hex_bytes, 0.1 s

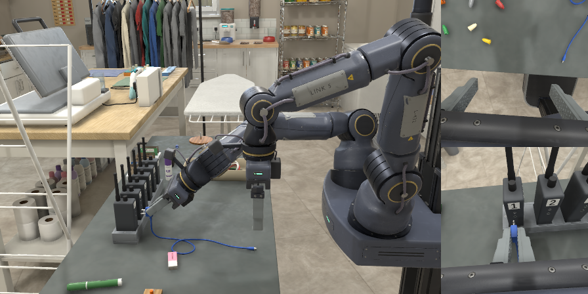R -195 532 995, -77 64 5, 7 0 100, 9. L 70 420 777, 0 100 0, 8 0 100, 110. Base. Camera 1426, -1 34 94, 100 2 0

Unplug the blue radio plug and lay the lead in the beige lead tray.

87B82F7317DA805820FFF806802802800800800000800800800
